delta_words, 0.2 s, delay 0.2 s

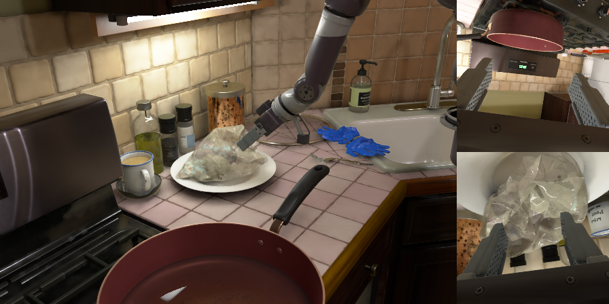R 41 426 1043, -63 70 33, -47 -1 -88, 65. L 380 312 392, -88 44 16, -19 -2 -98, 94. Camera 542, -1 40 91, 100 3 0

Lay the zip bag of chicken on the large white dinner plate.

R right 67 up 40 near 35 tipnear 2 tipright 5 L right 0 tipaway 0
